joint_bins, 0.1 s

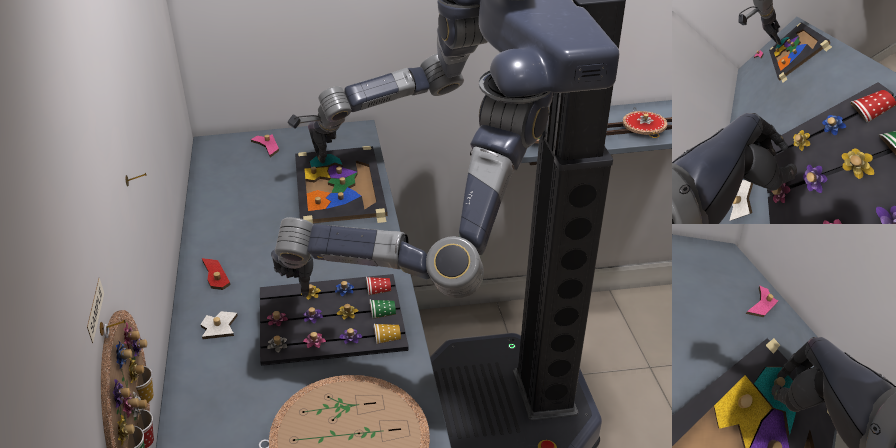R joints 80 42 -98 92 5 -88 94, 423 -418 812, 0 0 -100, 26 -97 0, 4, tips 16 32 124, 16 57 126, 6 45 65, -10 42 58, -22 41 52. L joints 50 54 -81 74 87 -71 -68, 493 168 859, 0 0 -100, -12 99 0, 13, tips 15 -27 124, 15 -67 125, 6 -44 74, -10 -40 66, -21 -39 60. Torso joints 625. Base. Camera 457 1503 1992, -3 -80 -59, -99 8 -6

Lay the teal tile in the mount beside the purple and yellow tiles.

128 129 129 130 129 126 127 0 128 128 128 128 128 128 128 128 128 128 128 128 128 128 128 128 128 128 128 128 128 128 33 128 128 128 128 128 128 128 128 128 128 128 128 128 128 128 128 128 128 128
